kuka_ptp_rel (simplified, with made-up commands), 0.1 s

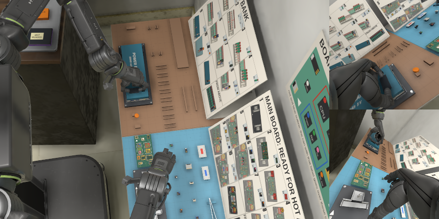R joints 93 49 -113 114 83 -33 1, 463 -93 932, 0 1 -100, 42 91 1, 81, tips 13 -10 103, 18 89 104, 3 90 105, -10 90 102, -24 88 86. L joints 93 65 -125 130 33 -51 90, 424 207 887, -8 -13 -99, -100 2 7, 18, tips 14 -17 91, 14 -59 91, 5 -38 54, -8 -36 48, -18 -34 44. Torso joints 748. Base. Camera 417 -417 2140, 7 39 -92, 99 -16 1

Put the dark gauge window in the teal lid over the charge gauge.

L: GRIP(3.0)
